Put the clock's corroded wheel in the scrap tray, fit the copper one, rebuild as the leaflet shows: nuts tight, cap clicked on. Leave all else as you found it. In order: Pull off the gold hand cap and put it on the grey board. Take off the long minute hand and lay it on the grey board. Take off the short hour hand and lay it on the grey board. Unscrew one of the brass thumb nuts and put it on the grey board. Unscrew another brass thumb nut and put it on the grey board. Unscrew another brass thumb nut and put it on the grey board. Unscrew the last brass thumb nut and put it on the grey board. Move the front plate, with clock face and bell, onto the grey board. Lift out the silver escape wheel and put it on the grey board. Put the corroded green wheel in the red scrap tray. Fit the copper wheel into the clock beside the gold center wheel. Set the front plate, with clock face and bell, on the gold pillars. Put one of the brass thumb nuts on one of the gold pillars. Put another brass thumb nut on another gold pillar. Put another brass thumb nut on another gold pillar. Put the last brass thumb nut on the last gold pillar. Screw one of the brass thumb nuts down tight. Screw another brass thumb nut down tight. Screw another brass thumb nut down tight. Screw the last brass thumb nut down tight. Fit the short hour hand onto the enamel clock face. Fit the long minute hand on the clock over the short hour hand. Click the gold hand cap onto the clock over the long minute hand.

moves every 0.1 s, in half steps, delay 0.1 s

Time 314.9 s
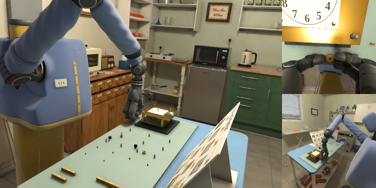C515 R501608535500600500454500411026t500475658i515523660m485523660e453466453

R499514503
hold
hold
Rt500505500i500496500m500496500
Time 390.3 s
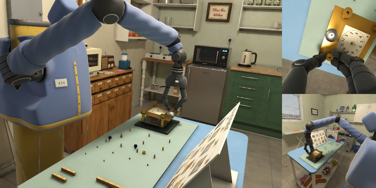C515 R551587537500600500407500536013t500481677i515516678m485516678e469478466

R497496502497600499500
R497496502499600498500
R497496502500600500500e512532485
R496496500500598500500
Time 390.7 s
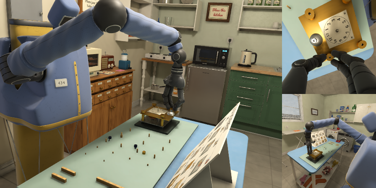C515 R550587537500600500456500590013t500481677i515516678m485516678e472485462

R497496502498596501500
R498498501498592501500e506516498
R498496504500590500500e499494506
R498496504500594500500
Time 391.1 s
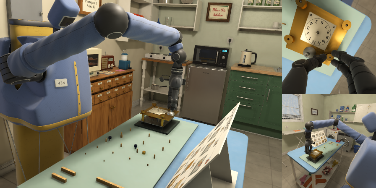C515 R550587537500600500525500597012t500482677i515516678m485516678e472487461

R499496503500596500500e503508498
R499498503500594500500e498494504
R498498504499590498500t500507497i500496498
R499498503500588500500t500503499i500498499m500498499e507516496
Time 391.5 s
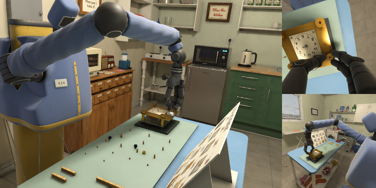C515 R550587537500600500577500564012t500482676i515516678m485516678e472487461

R499498503500588500500t500499500i500501500m500501500e500496504
R499498503500576500500t500498500i500502500m500502500e497488507
R499496503t500498500i500504500m500504500e497486507
R498496501500494500500t500497500i500504500m500504500e491472513
